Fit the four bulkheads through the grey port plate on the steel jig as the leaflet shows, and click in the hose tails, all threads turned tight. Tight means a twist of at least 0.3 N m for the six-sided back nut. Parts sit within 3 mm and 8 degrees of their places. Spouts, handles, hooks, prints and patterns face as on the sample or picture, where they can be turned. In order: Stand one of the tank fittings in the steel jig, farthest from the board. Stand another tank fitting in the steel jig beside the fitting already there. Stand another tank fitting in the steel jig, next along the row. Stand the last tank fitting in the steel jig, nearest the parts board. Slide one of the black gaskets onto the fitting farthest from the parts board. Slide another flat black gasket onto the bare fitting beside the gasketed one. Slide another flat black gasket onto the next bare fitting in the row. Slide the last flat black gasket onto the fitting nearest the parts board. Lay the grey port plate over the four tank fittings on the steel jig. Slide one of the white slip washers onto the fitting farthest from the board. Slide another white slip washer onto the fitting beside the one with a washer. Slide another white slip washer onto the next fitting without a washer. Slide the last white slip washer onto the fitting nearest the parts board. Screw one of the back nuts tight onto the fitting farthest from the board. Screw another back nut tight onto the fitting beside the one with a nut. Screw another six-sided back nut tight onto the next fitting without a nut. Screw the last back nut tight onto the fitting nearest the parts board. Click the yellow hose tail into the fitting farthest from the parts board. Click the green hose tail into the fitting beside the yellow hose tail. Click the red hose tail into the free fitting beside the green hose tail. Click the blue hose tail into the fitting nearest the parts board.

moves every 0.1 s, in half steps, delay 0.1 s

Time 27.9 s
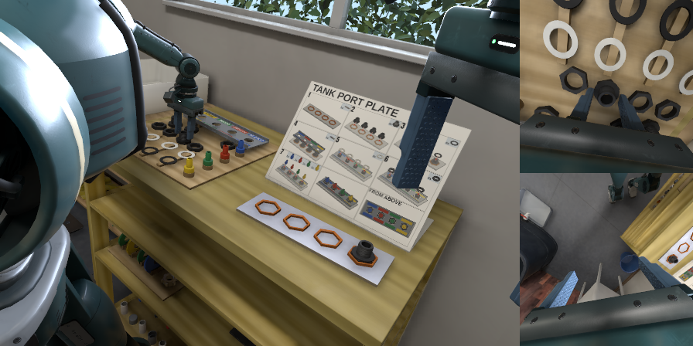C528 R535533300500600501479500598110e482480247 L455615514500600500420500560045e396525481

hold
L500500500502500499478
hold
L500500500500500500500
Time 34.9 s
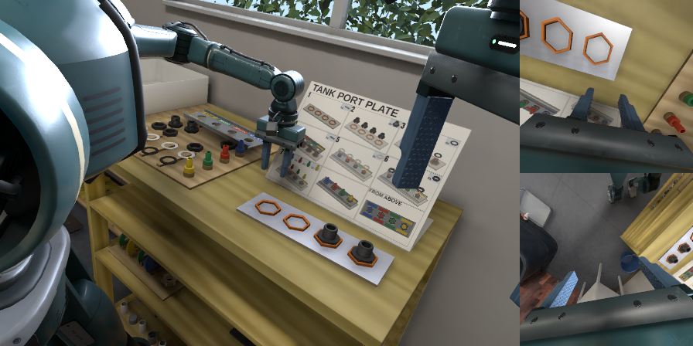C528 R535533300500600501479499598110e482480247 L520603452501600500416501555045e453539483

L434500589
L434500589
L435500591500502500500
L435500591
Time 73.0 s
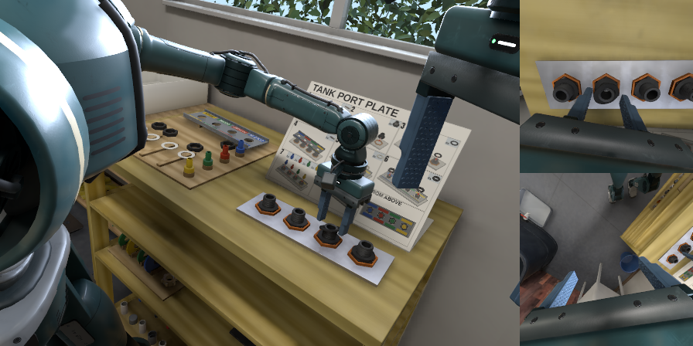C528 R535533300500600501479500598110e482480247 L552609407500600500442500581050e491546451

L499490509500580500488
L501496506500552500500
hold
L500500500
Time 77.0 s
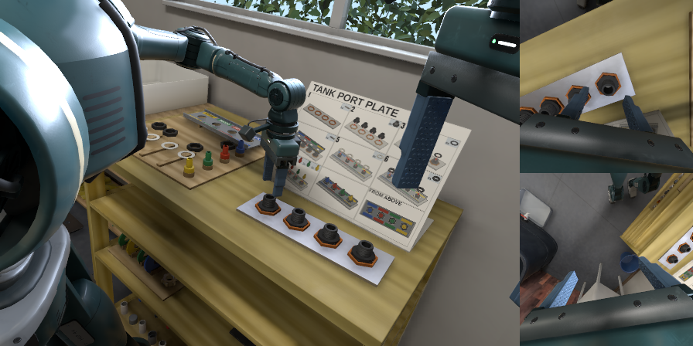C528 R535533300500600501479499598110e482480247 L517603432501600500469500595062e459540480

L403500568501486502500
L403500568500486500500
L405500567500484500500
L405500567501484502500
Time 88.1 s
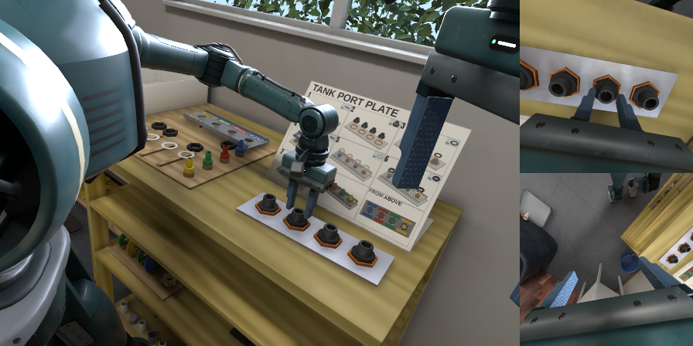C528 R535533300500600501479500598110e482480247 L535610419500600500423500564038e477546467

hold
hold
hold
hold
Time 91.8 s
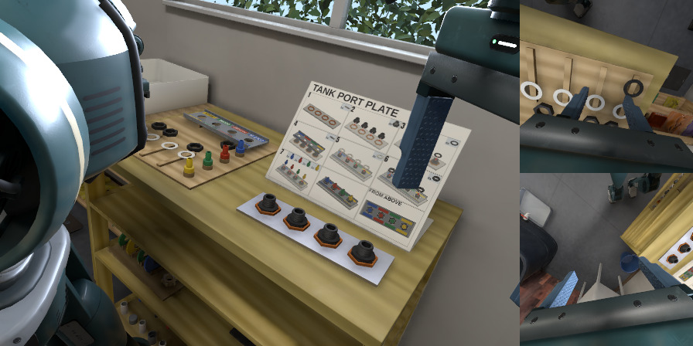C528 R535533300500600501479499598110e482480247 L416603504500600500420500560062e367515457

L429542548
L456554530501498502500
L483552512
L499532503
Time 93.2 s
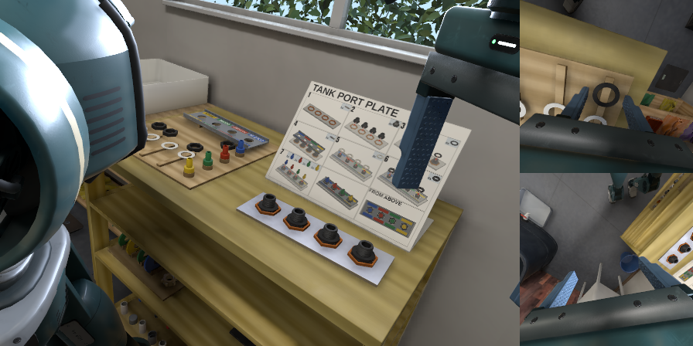C528 R535533300500600501479500598110e482480247 L405618512500600500420500560062e369522460

hold
hold
L500500500500500500483
hold
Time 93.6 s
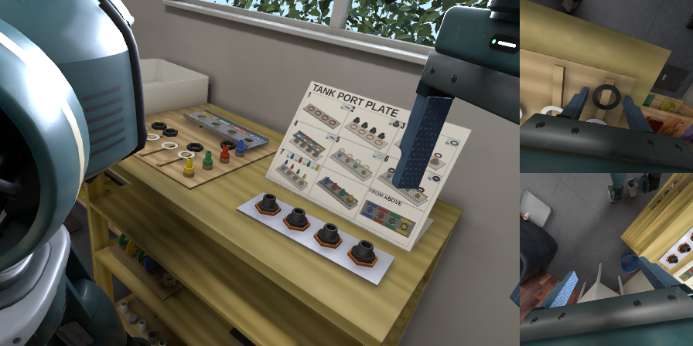C528 R535533300500600501479499598110e482480247 L405619512500600500420500560062e369522460

hold
hold
hold
hold
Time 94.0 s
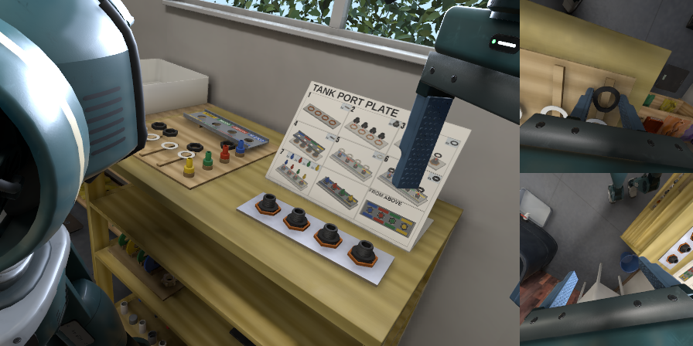C528 R535533300500600501479500598110e482480247 L405620512500600500420500560045e369522460

L500480500
L502458499
L505432496e487478480
L515422489e485476476
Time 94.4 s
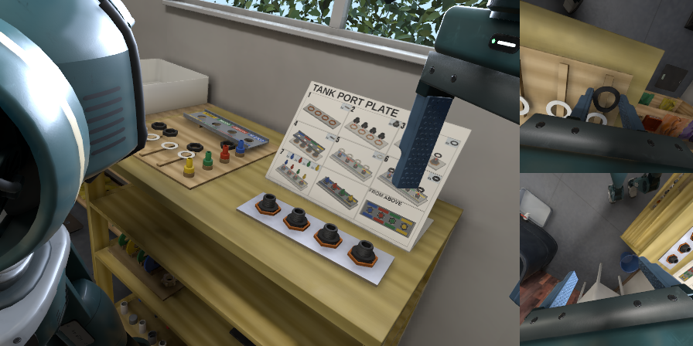C528 R535533300500600501479500598110e482480247 L405614512500600500420500560045e368520459

L539440475
L564470457499500498500
L579492447
L584498442
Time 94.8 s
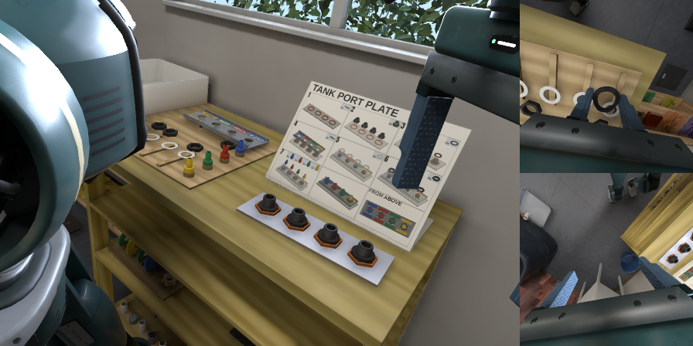C528 R535533300500600501479500598110e482480247 L414603506500600500420500560045e367516456

L584500442
L585502444
L582502443e527510532
L582502443e530516535
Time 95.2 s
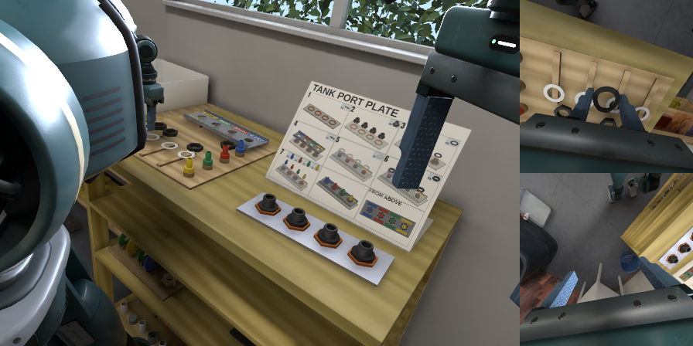C528 R535533300500600500479500598110e482480247 L431603493500600500420500560045e371514461

L582500443e536518539
L584500442
L584500442
L582502443499500498500
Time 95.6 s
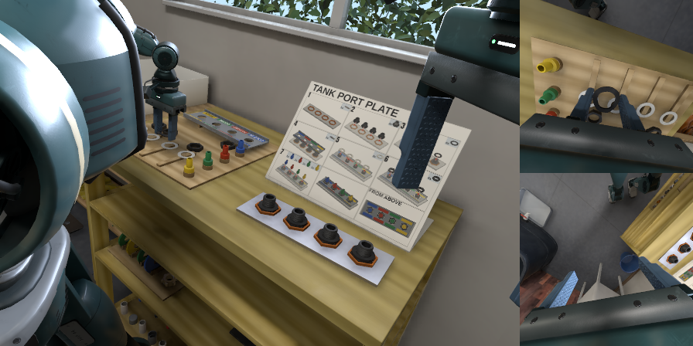C528 R535533300500600501479500598110e482480247 L449603481500600500420499560045e379518469

L582502443
L582502443
L582500443
L582500443
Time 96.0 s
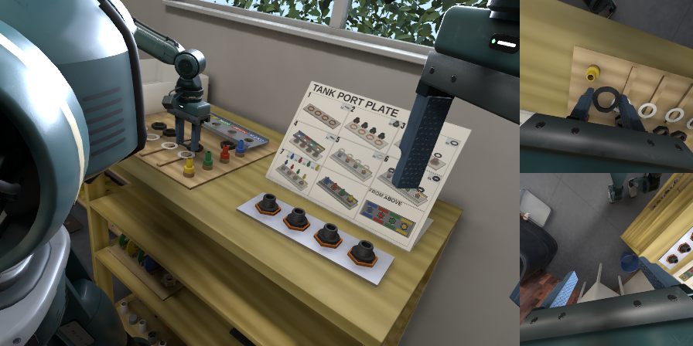C528 R535533300500600501479500598110e482480247 L466603469500600501420500560045e393523479

L584500442
L584502442497500499500
L581502441
L581500441
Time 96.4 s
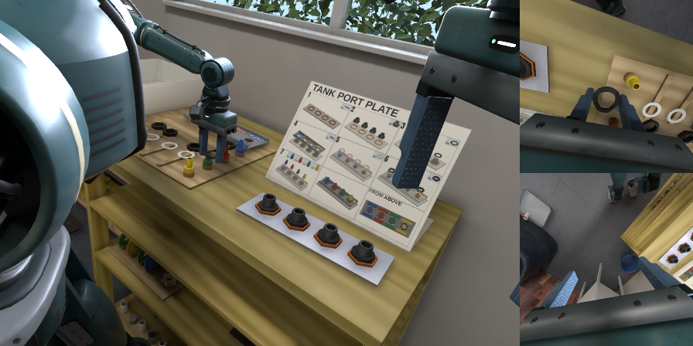C528 R535533300500600500479500598110e482480247 L483603457500600500420500560045e413530486

L582500443e606528503
L582500443e608524493
L582500443e605522486
L581502441e601518481
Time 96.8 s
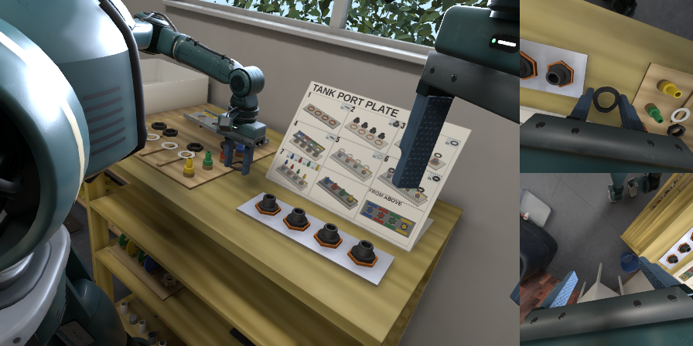C528 R535533300500600500479500598110e482480247 L500603445500600500420500560045e435537487

L581504441e597518474
L577506445
L557520460
L535534476
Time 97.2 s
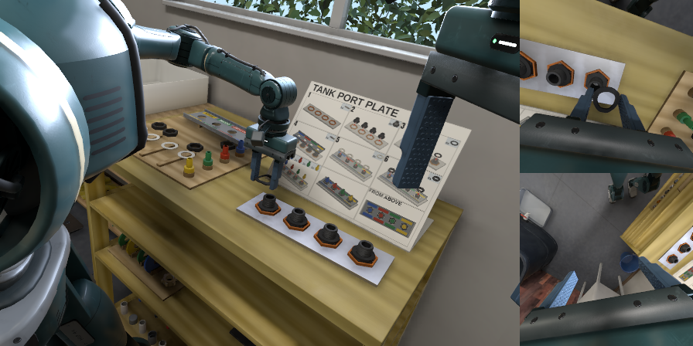C528 R535533300500600501479500598110e482480247 L516604433500600500420500560045e456541481

L515528489
hold
hold
L500500500
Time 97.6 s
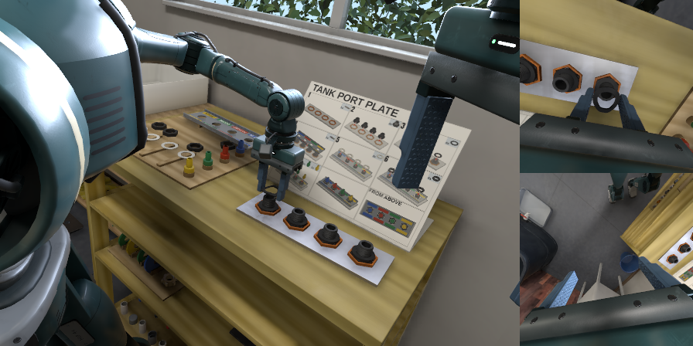C528 R535533300500600501479500598110e482480247 L519609431500600500420500560045e461544478

hold
hold
L500508500
L500516500
L500518500
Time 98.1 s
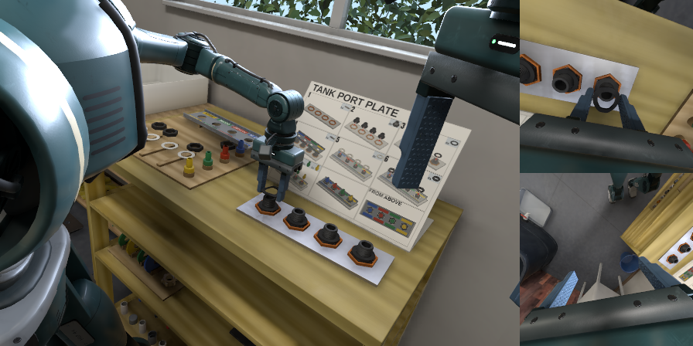C528 R535533300500600501479499598110e482480247 L519610431500600500420500560045e461544478

L500514500
hold
L497504499500500500505
L500502500
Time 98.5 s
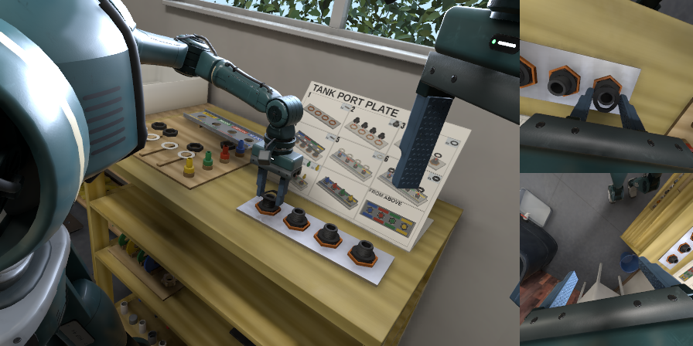C528 R535533300500600501479499598110e482480247 L519612431500600500420500560046e461545478

L500502500
hold
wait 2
L499472503500494500500
L494446511500486500500
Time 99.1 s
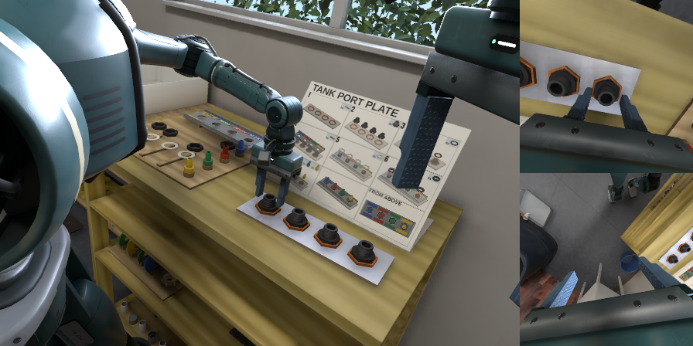C528 R535533300500600501479499598110e482480247 L519612431500600500420500560050e461545478

L481448547500474500500
L466470582500464500476
L457488603500458500500
L454498607500458500500
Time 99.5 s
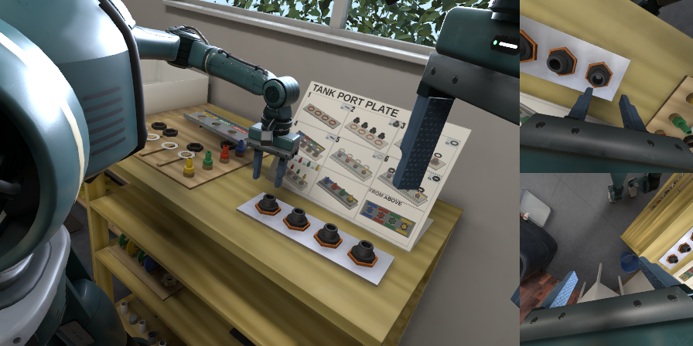C528 R535533300500600501479499598110e482480247 L516603440500600500411500545044e453541482

L455500608500458500500
L455500608500456500500
L454500607500456500500
L454500607501458502500
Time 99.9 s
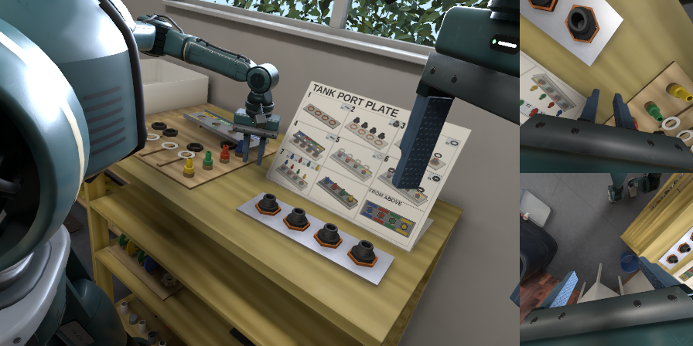C528 R535533300500600501479499598110e482480247 L506603462500600500401500516026e435537487

L454500607501458502500
L455498608502458499500
L452498607502458499500
L452500607500458500500
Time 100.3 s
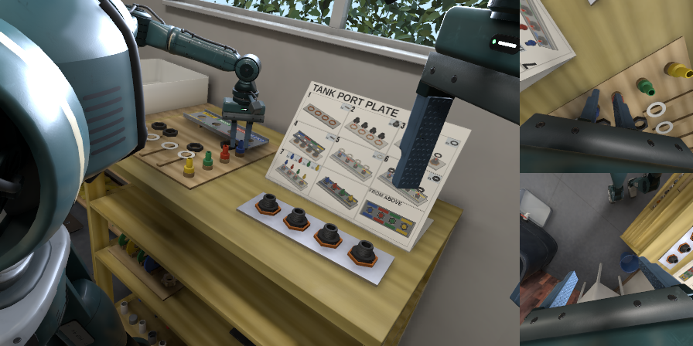C528 R535533300500600501479499598110e482480247 L497603485500600500401500485026e423533487

L454500607500456500500
L454500607502456499500
L454500607503458501500
L454500607501458502500
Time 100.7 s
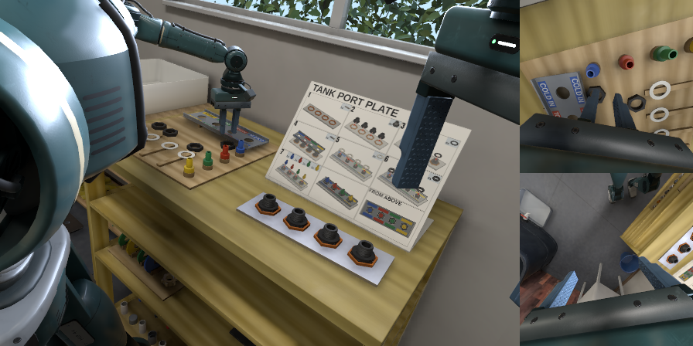C528 R535533300500600501479499598110e482480247 L488603507500600500411500454026e417531487

L455504604500458500500
L457508599500460500500
L467522575502474499500
L480536545
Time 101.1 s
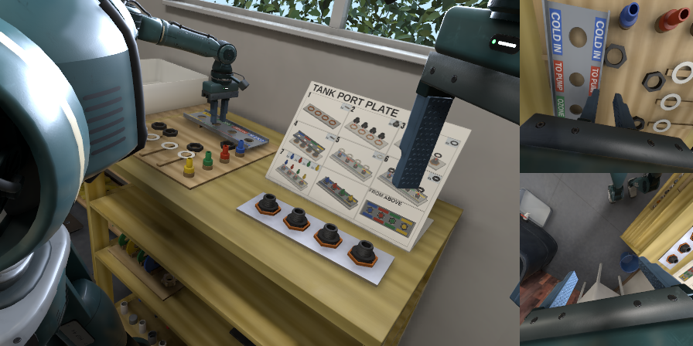C528 R535533300500600501479499598110e482480247 L478604530500600499429499430026e419532487

L492528521
hold
L500500500
hold
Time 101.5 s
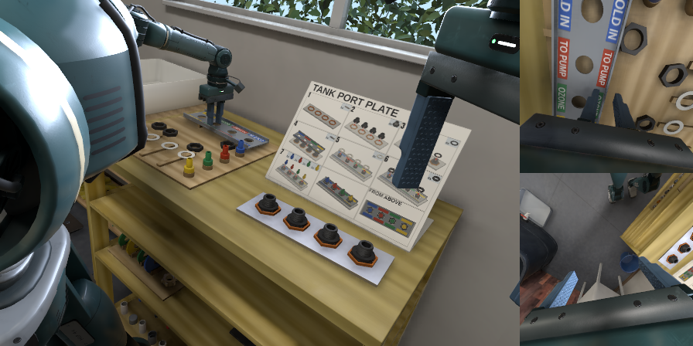C528 R535533300500600501479499598110e482480247 L476609536500600500432500427026e421534487

hold
hold
L498514501
L497526503
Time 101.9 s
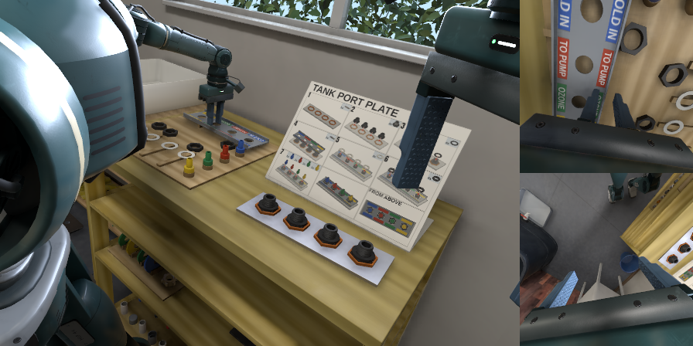C528 R535533300500600501479499598110e482480247 L476609536500600500432500427026e421534487

L499530503
L500524500
hold
L500504500
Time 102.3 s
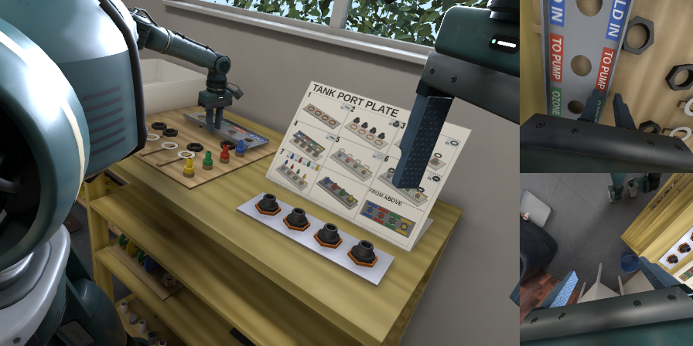C528 R535533300500600501479500598110e482480247 L475615536500600500432500427026e423536487

hold
L500500500500500500474
hold
hold
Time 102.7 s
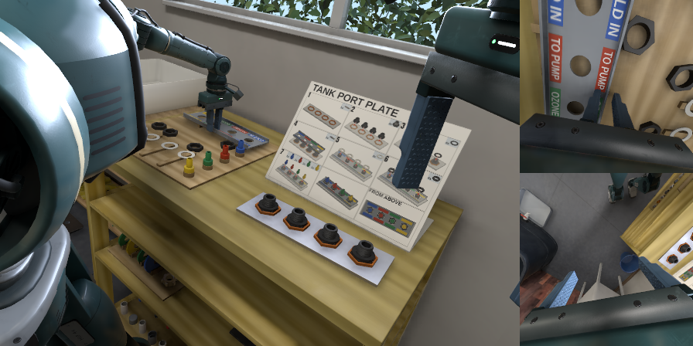C528 R535533300500600501479500598110e482480247 L476615536500600500432500427017e423536487

hold
hold
hold
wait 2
L501482502
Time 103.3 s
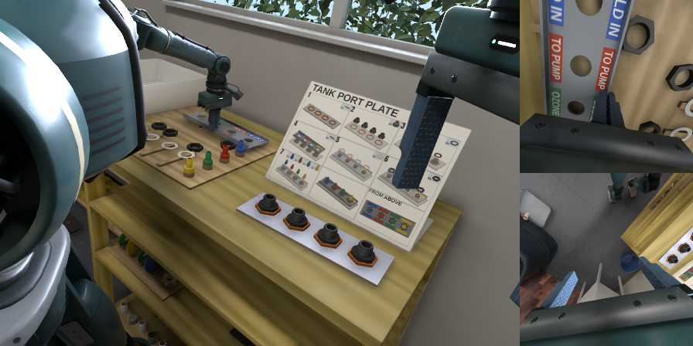C528 R535533300500600501479499598110e482480247 L475615536500600500432500427003e423536487

L500460500
L493436494500506500500
L485426485500512500500
L466444471500522500500
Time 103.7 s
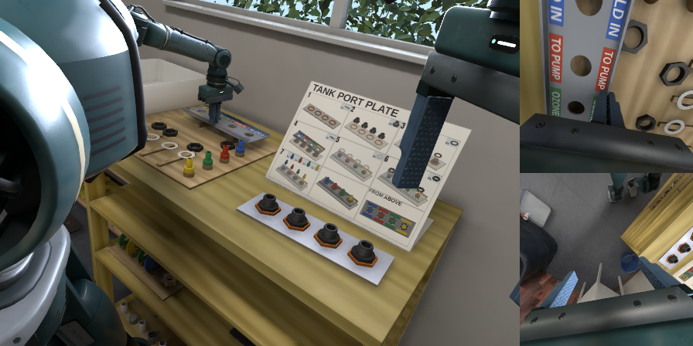C528 R535533300500600500479500598110e482480247 L475608536500600500431500428003e420534487

L449472452500532500500
L439492443500538500500
L438498442500540500500
L438500442498540501500
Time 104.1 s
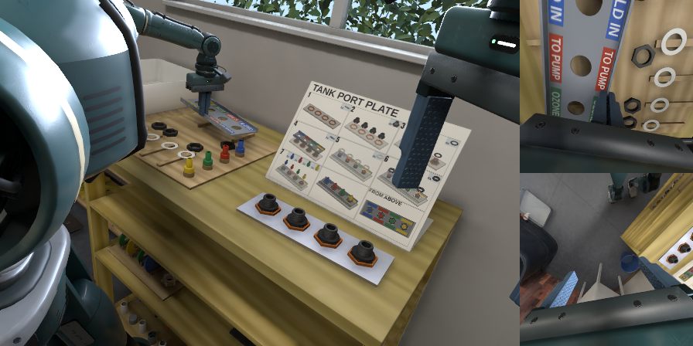C528 R535533300500600500479500598110e482480247 L465600527500600500417500444003e406525484

L441498443498538501500e435468469
L441498443500538500500e438474468
L442498445500538500500
L443500444498538501500
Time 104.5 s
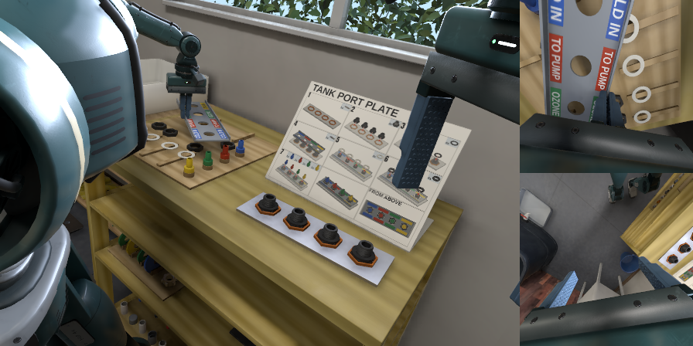C528 R535533300500600500479500598110e482480247 L453600515500600500405500470003e392518478

L446500445498538501500
L450500443500538500500
L455498441500538500500
L464498435500538500500
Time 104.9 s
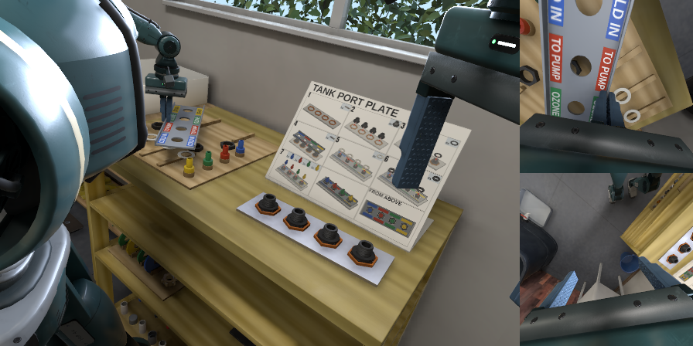C528 R535533300500600500479500598110e482480247 L441600503500600500400500498003e382512470

L475498432498538501500
L490500430498538501500
L505500430500538500500e486492482
L523500431500538500500e497502497
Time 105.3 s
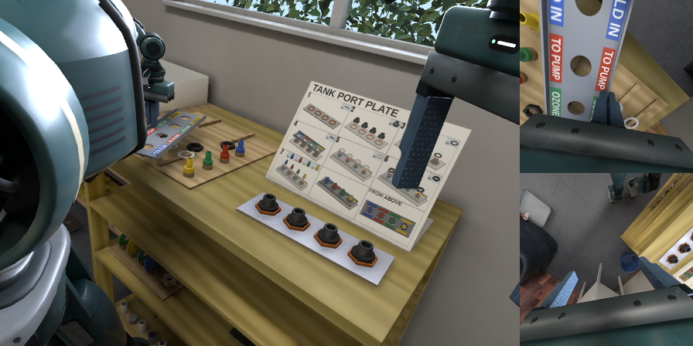C528 R535533300500600501479500598110e482480247 L435600489500600500403500526003e375507463

L538500432500538500500
L553500436498538501500
L563500443498538501500
L571500448498538501500
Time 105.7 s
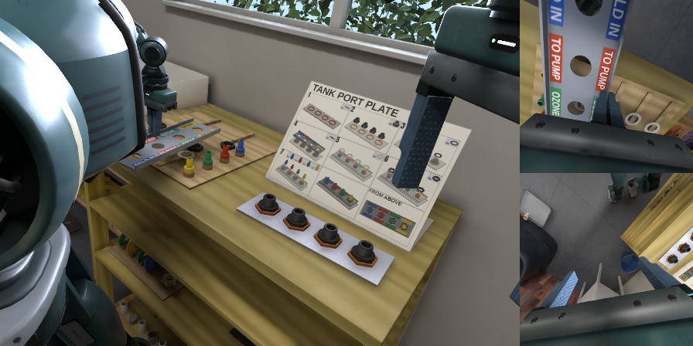C528 R535533300500600501479500598110e482480247 L442600475500600500414500552003e377508465

L577500452499538498500
L582500452499538498500
L584500451499538498500
L584500451499538498500
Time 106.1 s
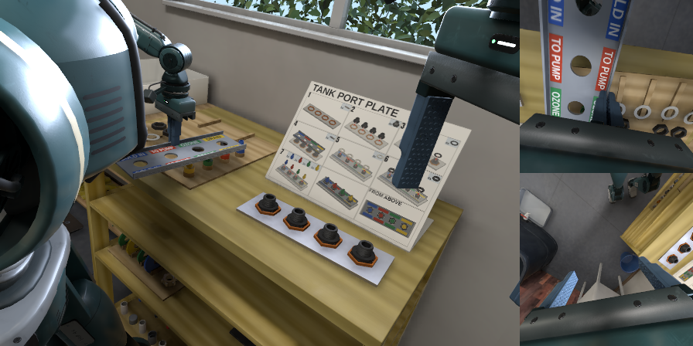C528 R535533300500600500479500598110e482480247 L458600464500600500432500574003e390515476

L584500451497538499500
L585500449498538501500
L585500449500538500500
L586500446499538498500
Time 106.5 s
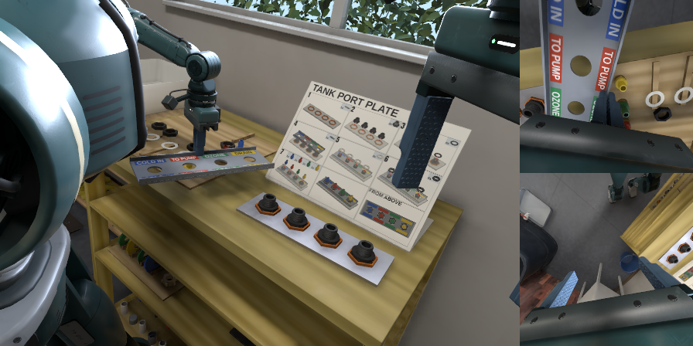C528 R535533300500600501479500598110e482480247 L475600454499600500456500590003e409527485

L586500446499538498500
L585498444499538498500e610544497
L585500444499540498500e608536489
L585498444500540500500
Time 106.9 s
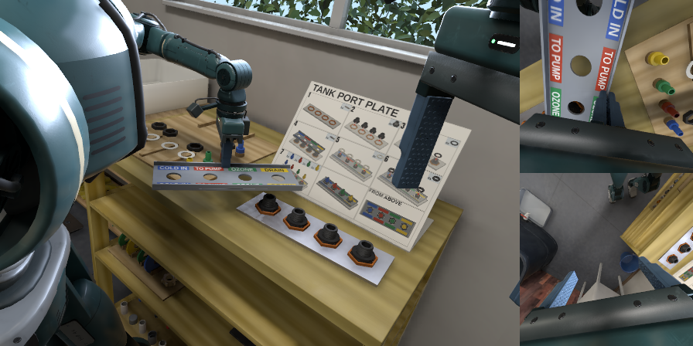C528 R535533300500600500479500598110e482480247 L493600443500600500482500598003e432539487

L584500442498538501500
L585500440497538499500
L585500440499538498500
L584500438499538498500
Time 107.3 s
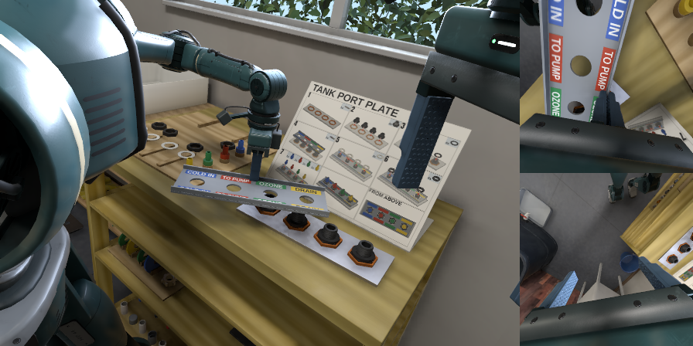C528 R535533300500600500479500598110e482480247 L511600431499600500511500599003e454545481

L584500438499538498500
L584498436499538498500
L582500437500538500500
L570506444500538500500
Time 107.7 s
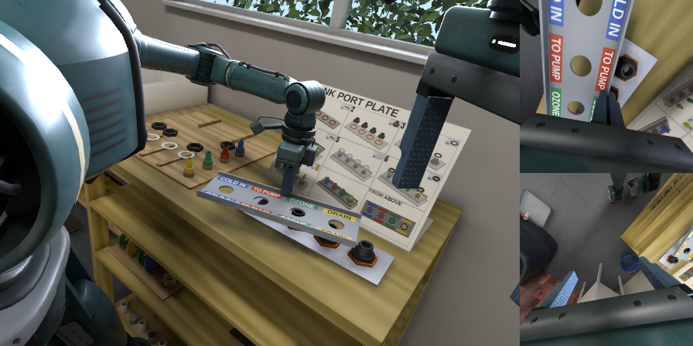C528 R535533300500600500479500598110e482480247 L528600418500600500539500592003e473548470

L555512457499536498500
L531510476499522498500
hold
hold
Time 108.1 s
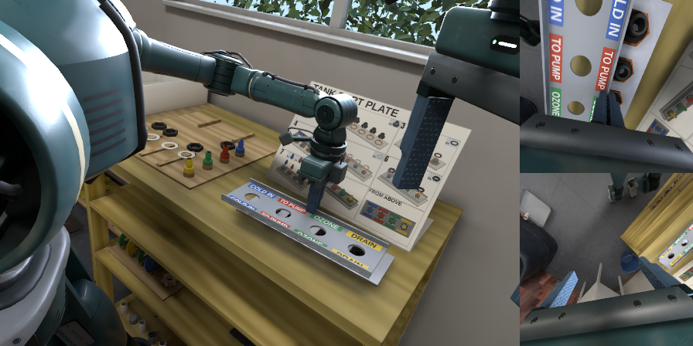C528 R535533300500600500479500598110e482480247 L540602408500600500559500580003e484549459

hold
L509502516
L522504532
L534508549
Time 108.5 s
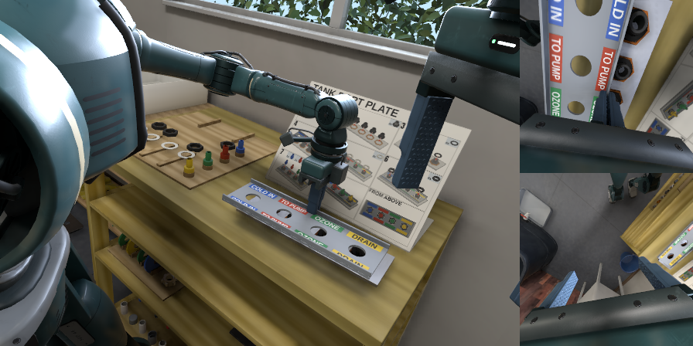C528 R535533300500600501479499598110e482480247 L541602409500600500560500580003e484549459

L539508555
L535510550
L528512540
L517514525
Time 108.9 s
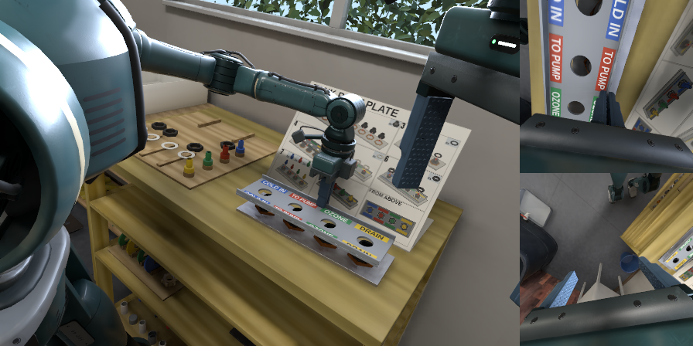C528 R535533300500600501479500598110e482480247 L548604420500600500559500580003e484549460

L510514513
L504508505
L501502502500502500500
hold
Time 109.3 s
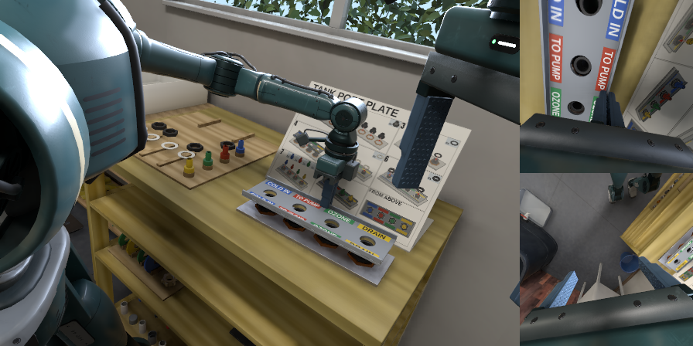C528 R535533300500600501479499598110e482480247 L551607423500600500559500581003e484550459

hold
L500500500
L500504500
L499508498e502496499
L499510498
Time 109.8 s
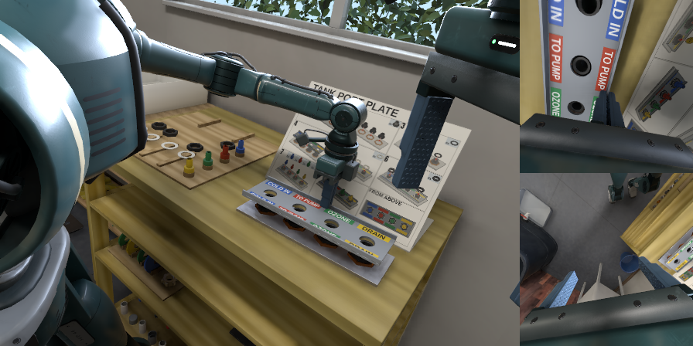C528 R535533300500600501479499598110e482480247 L551607423500600500560500580003e484550459

L500508500
L500508500
L500508500
L500510500
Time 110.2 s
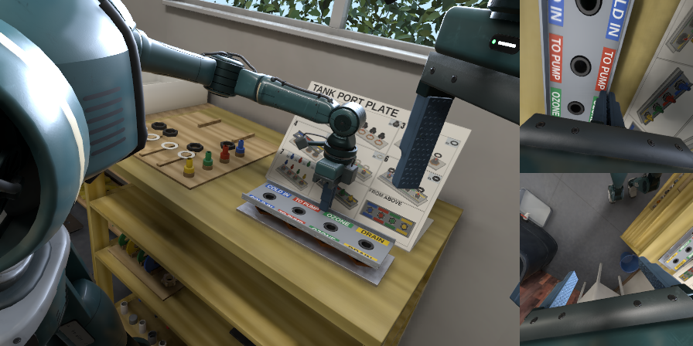C528 R535533300500600501479500598110e482480247 L551609423500600500560500580003e484550459

L500510500
L500508500
L500508500
L500508500
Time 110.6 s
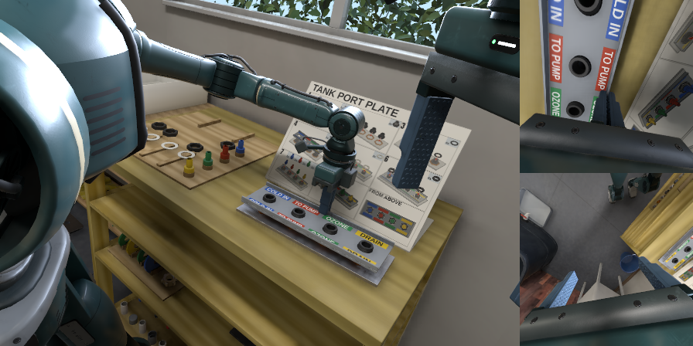C528 R535533300500600501479500598110e482480247 L551611423500600500560500580003e484551459

L497508499
hold
L500502500
hold
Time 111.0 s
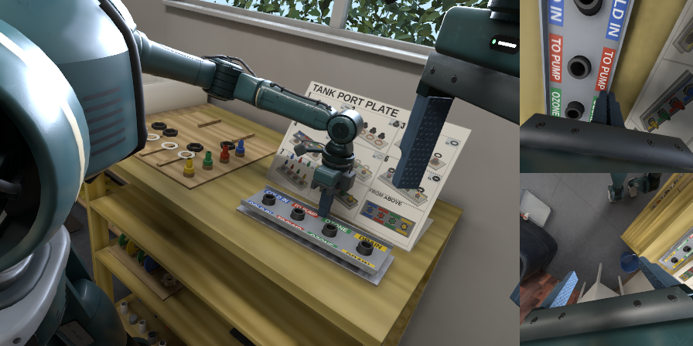C528 R535533300500600501479499598110e482480247 L551613423501600500560500580003e484552458

hold
L500500500503500501516
hold
hold
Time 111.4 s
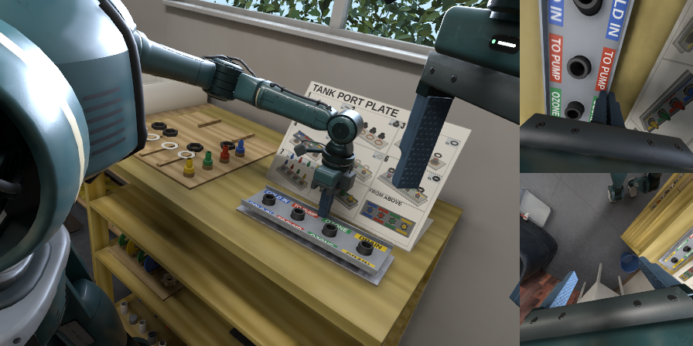C528 R535533300500600501479500598110e482480247 L551613423500600500560500580007e484552458

hold
L500494500
L500474500500498500500
L495452504500494500500
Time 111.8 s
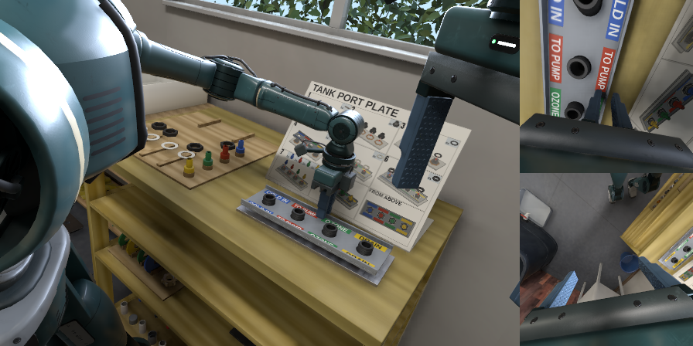C528 R535533300500600501479500598110e482480247 L551613423500600501560499580019e484551458

L470450521499480498500
L440462543500466500540
L420480558498458501540
L414492563498458501540
